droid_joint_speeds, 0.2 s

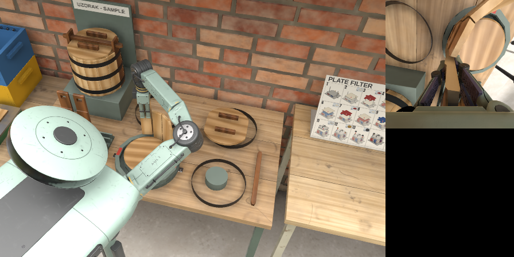R joints 26 112 -83 95 -67 95 127, 682 213 205, -1 0 -100, -83 -56 1, 14. Torso joints 618. Base. Camera -174 -586 1423, 56 36 -75, 57 -82 3

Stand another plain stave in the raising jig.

[0.05, -0.11, -0.10, 0.08, -0.08, -0.10, -0.02, 1.00, 0.000, 0.000, 0.000, 0.00]
